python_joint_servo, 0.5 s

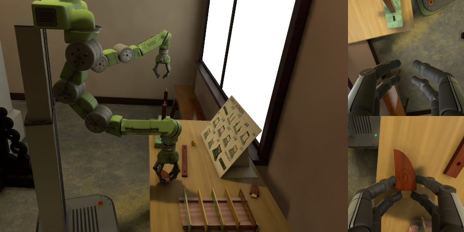R joints 24 -25 57 64 140 118 116, 407 -344 33, 0 -1 -100, 100 0 0, 35, tips 18 -26 147, 18 26 146, -18 17 144, -18 -16 144. L joints 21 28 61 23 123 144 74, 590 396 271, 0 0 -100, -89 46 0, 23, tips 18 20 146, 18 -18 145, -18 -19 145, -18 19 145. Torso joints 730. Base. Camera 37 -1317 842, 33 84 -43, 94 -32 8
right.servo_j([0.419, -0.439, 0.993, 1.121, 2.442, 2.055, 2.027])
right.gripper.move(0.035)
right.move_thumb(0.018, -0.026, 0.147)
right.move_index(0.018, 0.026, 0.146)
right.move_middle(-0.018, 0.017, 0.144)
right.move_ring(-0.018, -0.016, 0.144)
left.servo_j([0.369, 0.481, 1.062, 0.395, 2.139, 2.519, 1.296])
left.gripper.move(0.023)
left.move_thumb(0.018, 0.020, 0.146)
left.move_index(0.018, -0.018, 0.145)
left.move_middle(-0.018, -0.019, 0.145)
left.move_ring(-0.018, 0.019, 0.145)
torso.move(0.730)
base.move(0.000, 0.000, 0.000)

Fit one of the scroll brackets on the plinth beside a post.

right.servo_j([0.121, -0.574, 1.118, 1.153, 2.130, 2.125, 1.846])
right.gripper.move(0.020)
right.move_thumb(0.018, -0.011, 0.142)
right.move_index(0.018, 0.005, 0.140)
right.move_middle(-0.018, 0.007, 0.141)
right.move_ring(-0.018, -0.007, 0.140)
left.servo_j([0.148, 0.395, 1.242, 0.315, 2.090, 2.534, 0.939])
left.gripper.move(0.028)
left.move_thumb(0.018, 0.022, 0.147)
left.move_index(0.018, -0.022, 0.146)
left.move_middle(-0.018, -0.022, 0.146)
left.move_ring(-0.018, 0.022, 0.146)
